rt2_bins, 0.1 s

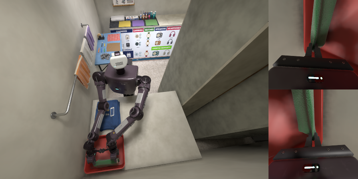R 782 -134 112, 60 18 -78, 75 22 62, 8. L 730 49 112, 60 17 -78, -75 -22 -62, 8. Base. Camera 614 223 1212, -51 -10 -85, -16 99 -2

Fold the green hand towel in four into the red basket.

0 123 126 126 128 129 128 241 122 126 126 128 129 128 243 128 128 128
